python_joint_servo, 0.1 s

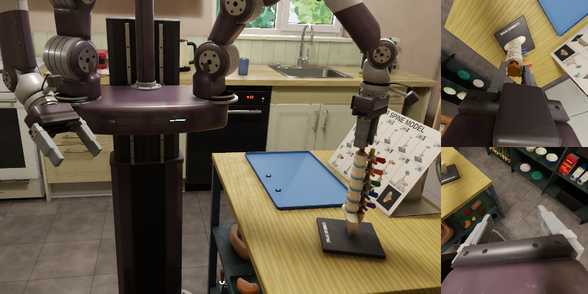R joints 41 -7 53 136 98 52 -12, 299 -163 303, 58 53 -62, 74 -65 13, 94. L joints 56 23 26 88 0 44 156, 291 535 300, -1 0 -100, -53 85 0, 36. Torso joints 846. Base. Camera 1101 -48 627, -90 23 -36, 22 97 4
right.servo_j([0.710, -0.130, 0.924, 2.374, 1.709, 0.904, -0.203])
right.gripper.move(0.094)
left.servo_j([0.980, 0.396, 0.451, 1.529, -0.005, 0.772, 2.719])
left.gripper.move(0.036)
torso.move(0.846)
base.move(0.000, 0.000, 0.000)

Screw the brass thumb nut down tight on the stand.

right.servo_j([0.709, -0.130, 0.925, 2.374, 1.710, 0.904, -0.203])
left.servo_j([0.980, 0.399, 0.450, 1.526, -0.005, 0.774, 2.781])
left.gripper.move(0.021)
